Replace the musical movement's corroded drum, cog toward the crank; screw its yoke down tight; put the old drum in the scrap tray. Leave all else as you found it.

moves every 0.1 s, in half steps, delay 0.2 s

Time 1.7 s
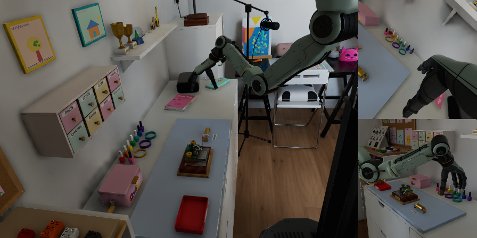C531 R522653592500600500400500507115t519487648i527625649m505626650r484626645e588627524

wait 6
R500498500
R500486500e500488500
R500470500e500470500
R500456500e500458500
R501450499e499456501
R501452499e499458501
R500458500e500460500
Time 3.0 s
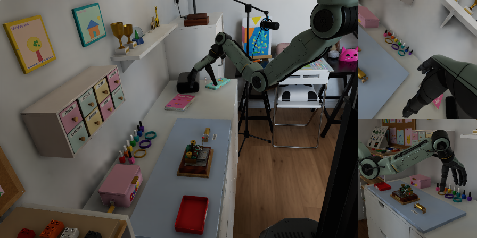C531 R522647593500600500400500507115t519487648i527625649m505626650r484626645e588621524

R500462500e500460500
R500460500e500460500
R500462500e500460500
R500472500e501464496
hold
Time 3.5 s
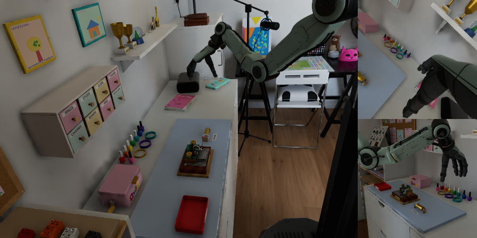C531 R522635592500600500400500507115t519487648i527625649m505626650r484626645e588610524

hold
hold
hold
hold
hold
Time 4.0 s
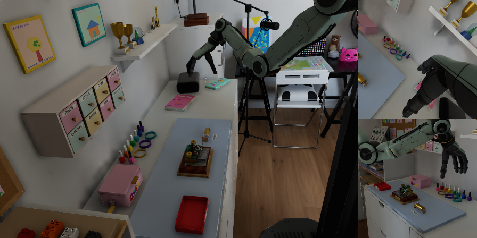C531 R522631592500600500400500507115t519487648i527625649m505626650r484626645e588605524

Rr500498500
Ri502500500m501500500r500477500
Ri503500500m502500500r501439484
Rm503500500r502428449
Rr502452438
Rr502484454
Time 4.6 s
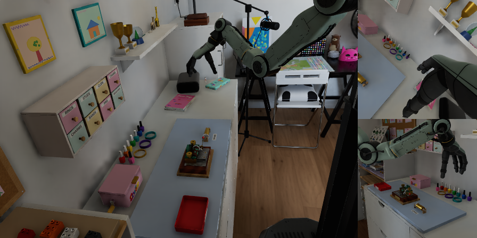C531 R522631592500600500400500507115t519487648i530625649m507626650r484580638e588605524

Rr501499486
Rr501500495
R498500496t500502501i500496501m500498500
R495504479500506500500t500505501i500492501m500495500
R490510458500514500500t500508501i500490500m500492500
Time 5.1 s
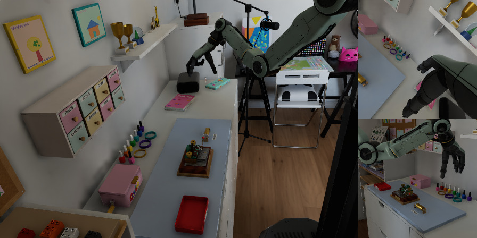C531 R522631592499600500400500507115t519487647i530625649m508626650r487548582e588605524

R483518433500522500500t500510501i501490500m500490500
R476522413500526500500t500510501i501490500m500489500
R475524406500528500500i500490500m500489500
R476526405500530500500t500504499i500489500m500489500
R476526405500530500500t500503498i500489500m500489500
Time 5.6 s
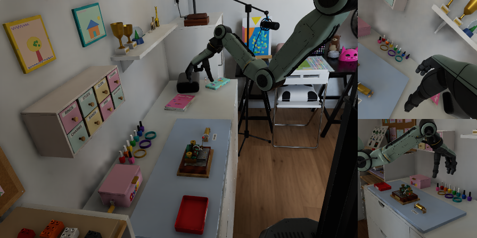C531 R517635576499600500403499525091t520500651i531609650m508612650r487548580e589616511

R475526406500530500500t500506499i500489500m500489500
R473526405500530500500t500509500i500489500m500489500
R475526403499528499500t500510500i500490500m500489500
R476526405499528499500t500511500m500489500
R476526405500530500500t500510500i500495500m500494500
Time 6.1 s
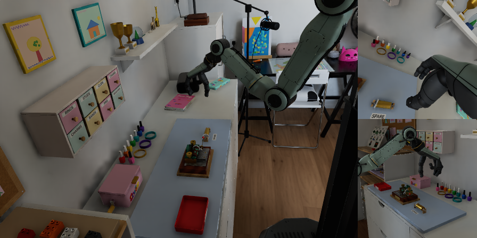C531 R510643549499600500415499552065t520509649i531591650m508594650r487548580e592627487

R476526405500530500500t500510500i500495500m500495500
R475526406500530500500t500510500m500496500
R475528409500528500500t500503499m500497499r500500499
R476530410499526499500t501517496i499491498m500490497r500500497
R479536416499526499500t500502500i500501500m500499500r499500500
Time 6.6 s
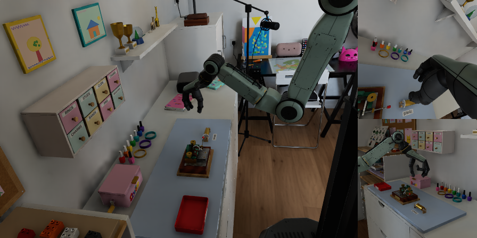C531 R504650522500600501433499575039t520525649i531583650m508584650r487548580e597632471

R478538423499524501500i500501500r500500501
R482544434499522501500t499496502i501505501
R486550444499518499500
R490548464499510499500i500501500m500501500
R495538485499504501500t500501500
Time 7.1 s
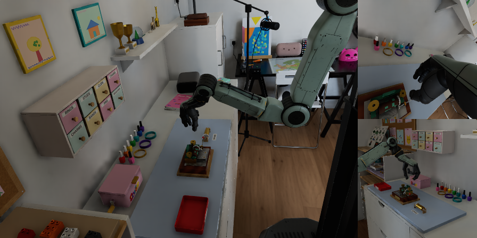C531 R498661501500600501453499588035t520528649i531582650m508582650r487548580e597632463

R500522494
hold
hold
hold
R501514501
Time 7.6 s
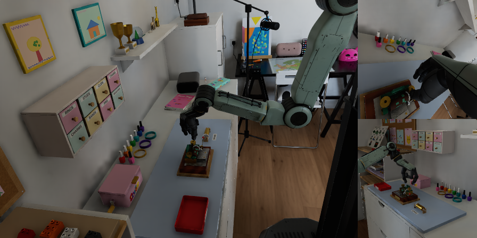C531 R497668497500600500456500590034t520530649i531583650m508583650r487548580e597633462

R504528504
R507534504
R507534504
R506530503
R504526501
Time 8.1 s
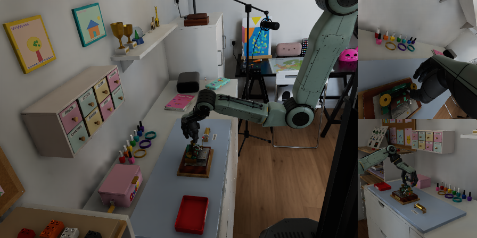C531 R499674498500600500455500590034t520530649i531583650m508583650r487548580e599633462

R503514500
hold
R500500500
hold
Rt500503500i500499500m500499500
R500500500t500506500i500496500m500496500
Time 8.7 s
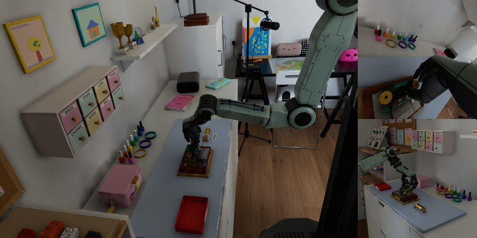C531 R499679498500600500455500590034t520530649i531583650m508583650r487548580e601633462

R500502500
Rt500505500i500495500m500495500
Rt500505500i500495500m500495500
Rt500505500i500495500
Rt500502500i500495500m500495500
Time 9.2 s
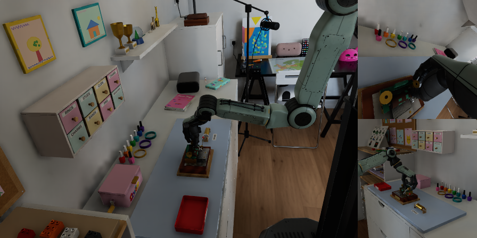C531 R499679498500600500455500590023t520536649i531578650m508578650r487548580e601633462

Rt500506498i500498499m500498499r500500499
R500502500500498500500t501516495i499494498m500494497r500500497
R500502500500484500500t502525491i498490496m499490495r500500496
R500500500500466500500t503526490i498489496m499489495r500500496
R500500503500452500500t502526491i498487496m499488495r500500496
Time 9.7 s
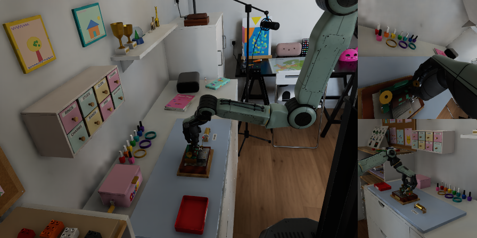C531 R499679498500600500453500588017t520539649i531575650m508575649r487548578e601633462

R500502503500444500500t502525491r500500497
R500502503500440500500t501525491r500500497
R499502501501442501500r500501497
R499502501501444501500
R499500501499450501500r500501497
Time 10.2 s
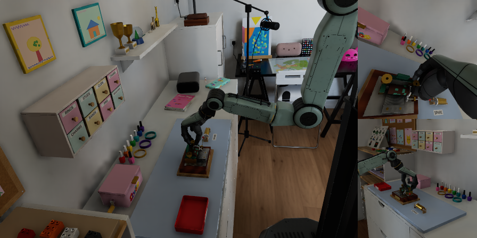C531 R500679498501600500417501555015t521540648i531574650m507574649r487548572e608634462

R499500501499458501500
R499500501500470500500t500525491r499501498
hold
Rr500502499
hold
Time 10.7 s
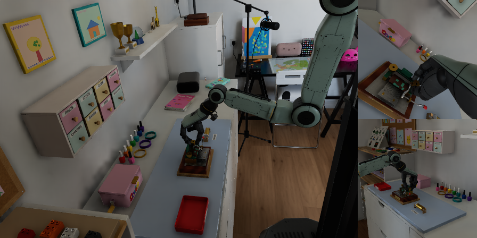C531 R500679499500600500402500520015t521540648i531574650m507574649r486550569e608634464

hold
R500500500500500500500t500513496i499494498m500495498
R500502500500498500500t501500500i500499500m500499500r500499500
Rt500499500i500501500m500501500
hold
R500500500t499500500i500501500m500501500
R499494499i500501500m500501500
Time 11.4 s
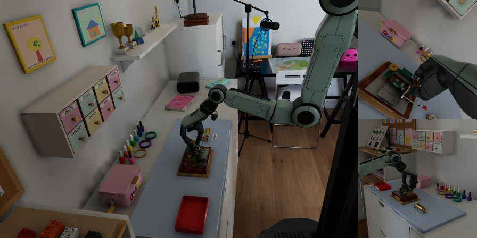C531 R500679499500600500402500519019t521537649i531576650m507575649r487551568e608634464

R498478496t499495500i500505500m500505500r500500501
R498464487t499492499i500507500m500508500r500498506
R490470455500504500500i500505500m501506500r500499506
R481484420500506500500t500496500r500499507
R478500409500504500500r500499506
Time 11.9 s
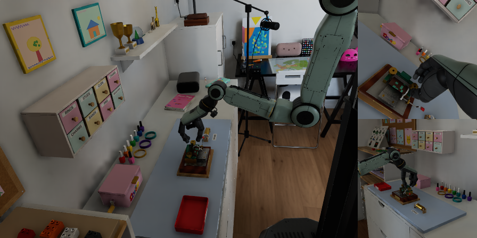C531 R499674496500600500402500520031t520531648i531582650m507582649r487549571e608634464

R478512417500504500500r500499505
R485524448t500501500
R495532482
R501524499
hold
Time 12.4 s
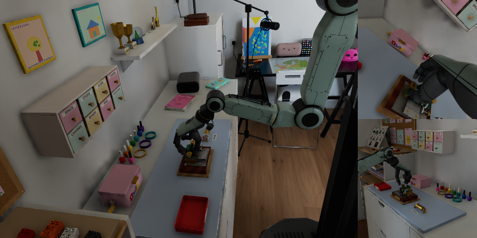C531 R494676477500600501403500524034t520529649i531582650m508583649r487548579e608634461

hold
hold
R499500499t500501500i500498500m500499500
R499502499t500504500i500495500m500496500
Rt500504500
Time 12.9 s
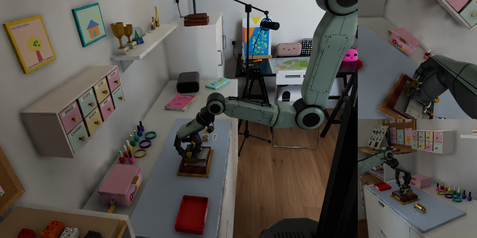C531 R494679477500600500403500524034t520530649i531582650m508583649r487548579e609634461

Rt500504500i500495500m500496500
R501500499t500504500i500495500m500496500
Rt500504500i500495500m500496500
R500500500t500504500i499494500m500496500
R500500500500498500500t499504500i499500500m500501500
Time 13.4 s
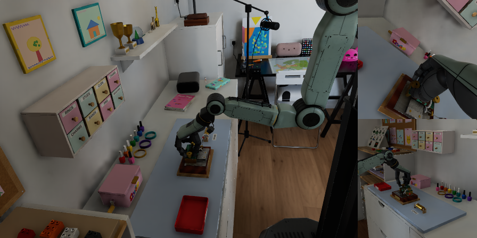C531 R494679477500600500403500523023t520535649i531576650m508578649r487548579e609634461

R501500501500482500500t500504499i499497499m500498499
R501500501500464500500t501514495i499492497m500494497r500500497
R499500501500454500500t502522492i498486495m499488495r500500496
R499500501499446499500t502524491i498486495m499488495
R499500501499442499500r500500497
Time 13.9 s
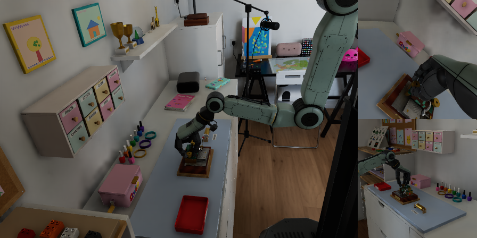C531 R494679476500600500400500505017t520538648i531573650m508576649r487548578e608634462

R499500501500438500500t501524492r500500497
R499500501500438500500r500500497
R499500501499446499500r500501497
R499498501499458499500r500501497
R499498501500476500500
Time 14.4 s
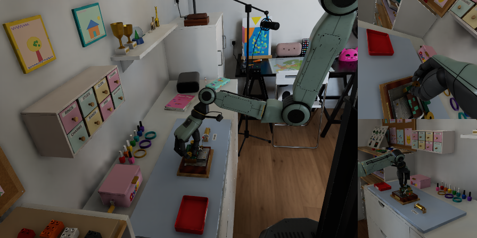C531 R494679477500600500413500451016t521539648i531572650m507575649r487549572e599633466

Rr500501497
hold
hold
R497500500499500499500t500515496i498493498m500493498
R499500501499498499500t500502500i500499500m500499500r500500501
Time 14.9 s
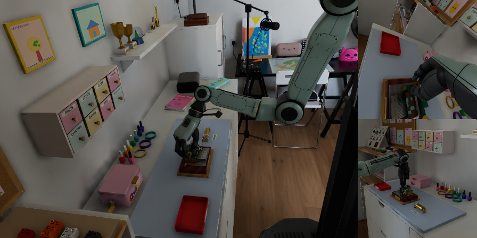C531 R494679477500600500422500438016t521539648i531572650m507575649r487550568e595632469

Rt500500499i500501500m500501500
R500500500t500500499
Rt500500499i500500499m500501499
R500494500t500499500i500501500m500501500
R500476500499500501500t500497500i500504500m500504500
R501460501496502507500t499493500i499509500m500507500r500499504
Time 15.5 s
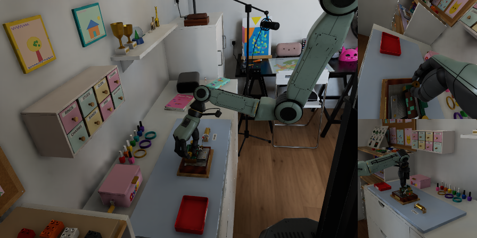C531 R494679477500600500422500437020t521536648i531574650m507576649r487550569e594631469

R504466504485508522500m500506501r500499507
R509480505473514535500t499497501i500505500m501503501r500499507
R512490508468516544500m501500501r500499506
R510494507467516548500
R509496505471516547500r500500503
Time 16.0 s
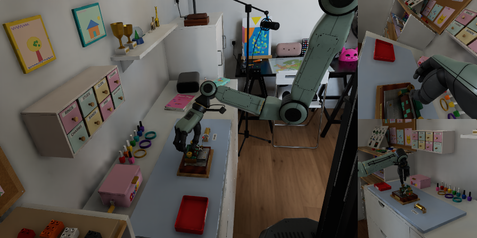C531 R494671477484598489420481443035t520529648i531583650m508583650r487549575e601633468

R509498505475514545500
R507498504480512536500r500500501
R504500504485510525500
R501502501492506514500
hold
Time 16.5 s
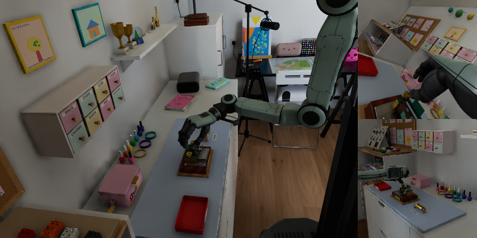C531 R495668478444578471431437464034t520530649i531583650m508583650r487549580e616635462

R500500500
hold
hold
Rt514506500i501512501m500505501r500500501
Rt545527492i502539498m500524505r500497516
Rt560550474i503568482m499562498r496526554
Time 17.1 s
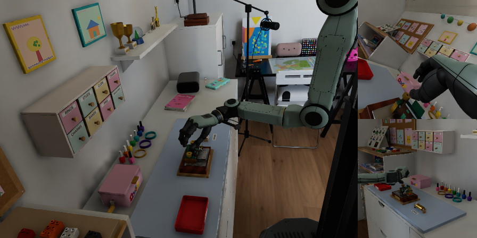C531 R495668478439573470434432468034t520530649i531583650m508583650r487548580e617635461

Rt546567455i502567472m498578484r492586558
Rt506570447i501548470m497564475r491623516
Rt488546464i500521482m498539474r495597481
Rt486520485m499516485
Rt494501501i496491509m500500499r500509492
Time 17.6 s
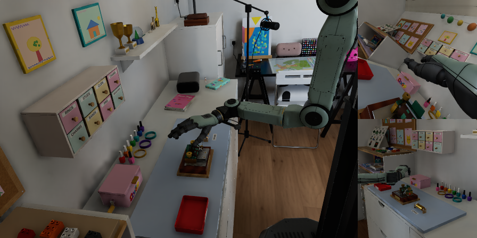C531 R495668478439573470434432468044t587601605i534663625m507665639r479628644e617635461

Rt497485511i489458529m499461522r501479516
Rt488468516i488418534m500400513r504423524
Rt474453510i494405519m502384465r508386487
Rt460446494i499434503m503421441r508407445
Rt470463491i501471496r506456444
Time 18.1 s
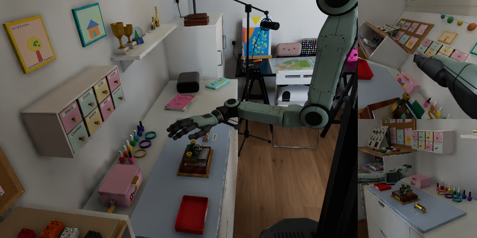C531 R495668478439573470434432468004t567607602i523628647m505632649r479641639e617635461

Rt483480493m501497484
Rt494497497i501495499m500499496r500499492
R500502500t498498499i500496499r500501494
R507512498t498499499i500497499
R514524499
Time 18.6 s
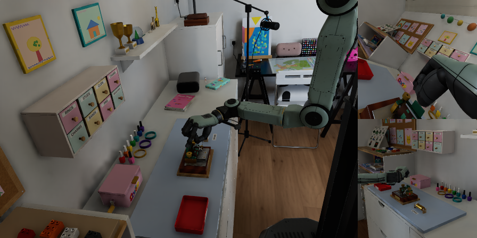C531 R495668478439573470434432468000t529554597i523561650m508553590r487547584e617635461

R518534501
R517538505
R510532512
R498522520
R478512521
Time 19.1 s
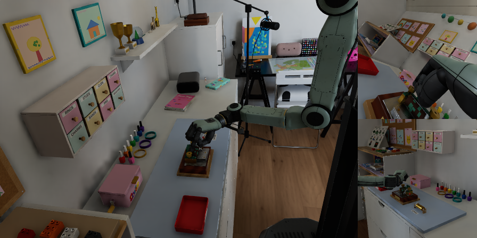C531 R498675479439573470434432468000t527553596i523558649m508552590r487549580e618635460

R461508513i500498499
R458508489i500501500
R467508465i500501500
R494510454i499503501
R524508457i499503501
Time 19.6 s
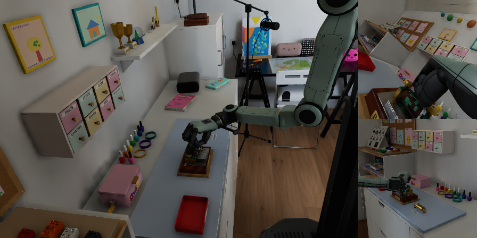C531 R494677483438573469435431468000t527553596i523556648m508552590r487549580e612635465

R540504480i500502501
R544500508i500499500
R527500533i501495499
R502502545i501493498
R473502535i501491497
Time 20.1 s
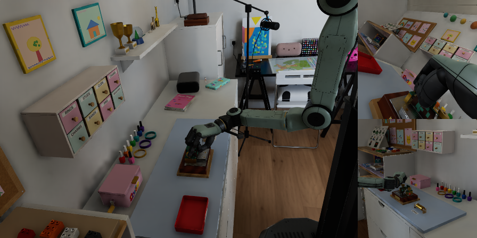C531 R498678475439573470434432468000t527553596i522566651m508552590r487549580e619635460

R455504516i501491497
R458506489i501493498
R472506466i501495498
R498508455i501494498
R524508457i502491496
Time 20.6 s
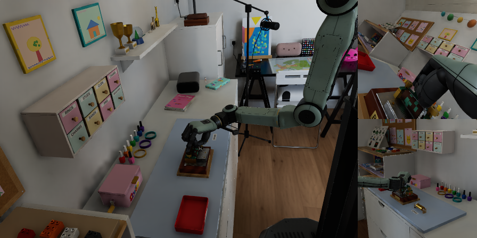C531 R493677482438573470435431468000t527553596i523558649m508552590r487549580e612635465

R539506479i502490496
R544506505
R528506531i501489496
R501502547i500495498
R475500536i499502501
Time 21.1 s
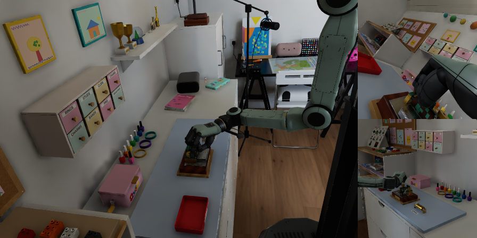C531 R498678475439573470434432468000t527553596i524554647m508552590r487549580e619635460

R458500513i499504502
R461498486
R473498462i499506502
R498500452i499506502
R525504452i499505502
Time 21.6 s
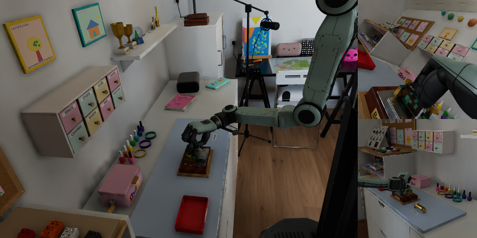C531 R493678482439573470434432468000t527552597i524552647m508552590r487549580e612635465

R545506466i499504501
R553506492i500497499
R532498530i501494498
R505502548i501492498
R473504541i501492498
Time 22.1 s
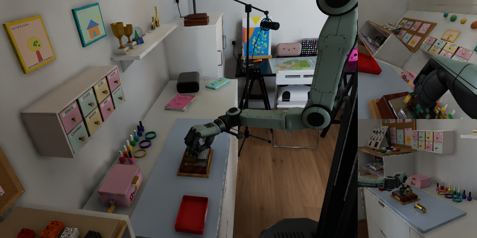C531 R498678475439573470434432467000t527553596i522564651m508552590r487549580e619635460

R454506520i501492498
R457506488i501497499
R471506460
R501506449
R528506455
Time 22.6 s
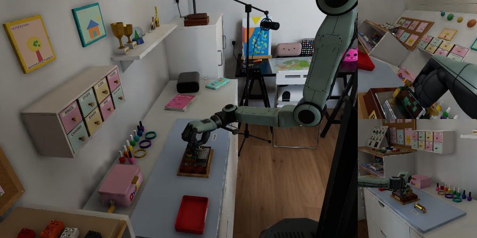C531 R492677482438573470435431468000t527553596i524555648m508552590r487549580e612635465

R542502481i500497499
R544500508
R527500533
R503502547i501493498
R474500546i500494498
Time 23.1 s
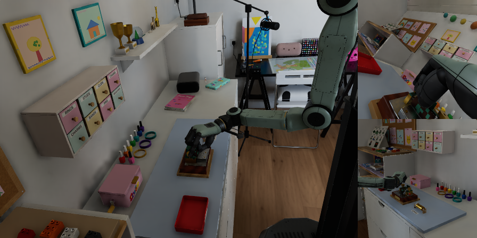C531 R498678475439573470434432468000t527553596i523562650m508552590r487549580e619635460

R455502540i500490497
R464504527i500489496
R482506508
R491500495i500497499
R498498490i499501500
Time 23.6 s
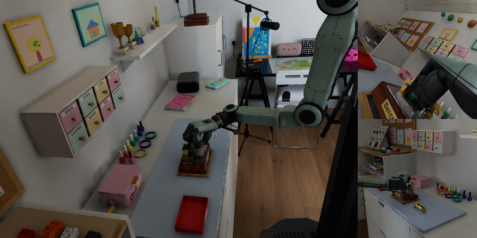C531 R494678483439573469435432468000t527552597i524554648m508552590r487549580e613635465

Ri500499500
Ri499503501
R501500496i499504501
Ri499504501
R501500496
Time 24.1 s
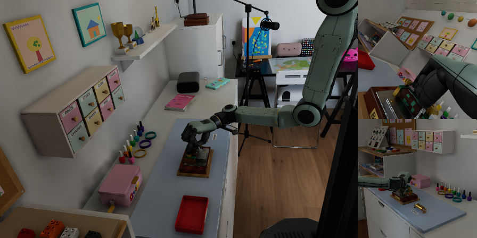C531 R493678483439573470434432468000t527553596i524553647m508552590r487549580e612635465

Ri499505502
Ri498506502
hold
hold
R489498476i498506502
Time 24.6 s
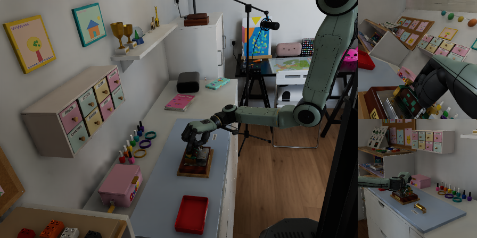C531 R493678483439573470434432468000t527553596i524555648m508552590r487549580e612635465

R483498460i498507502
R501500452
R526500456i499504501
R542498484i500496499
R543500512i500494499
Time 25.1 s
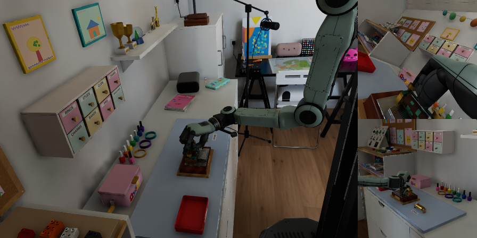C531 R492678477439573470434432468000t527553596i522564650m508552590r487549580e614635463

R524500536i501494499
R498502547
R470504535i501495498
R457504517i501494498
R468506503
